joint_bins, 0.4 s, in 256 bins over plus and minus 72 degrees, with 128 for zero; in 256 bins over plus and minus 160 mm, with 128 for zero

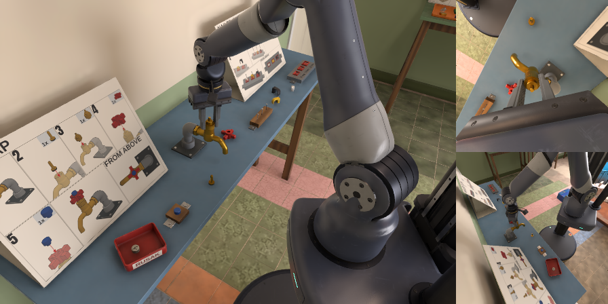R joints 49 42 85 0 53 -162, 369 -358 127, 0 0 -100, 92 38 0, 30. Torso joints 548. Camera 352 394 686, -4 -75 -66, -100 1 6

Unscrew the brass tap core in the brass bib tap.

128 128 128 128 129 127 104 128
